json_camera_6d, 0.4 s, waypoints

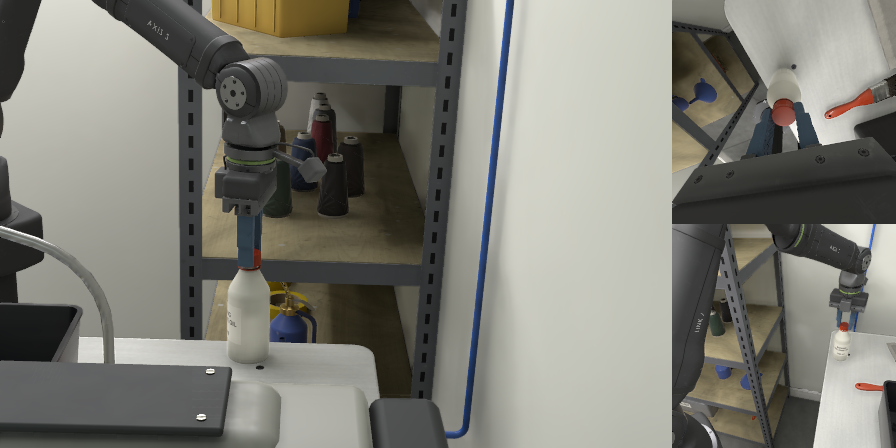R -116 38 1303, -4 94 34, -16 33 -93, 29. Camera 638, 5 -94 -34
{"arm": {"position": [-0.116, 0.038, 1.303], "rotation": [0.986, 0.095, -0.137, -0.161, 0.328, -0.931], "gripper": 0.029}}

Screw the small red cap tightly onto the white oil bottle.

{"arm": {"position": [-0.117, 0.040, 1.304], "rotation": [0.986, 0.097, -0.135, -0.160, 0.327, -0.931], "gripper": 0.043}}
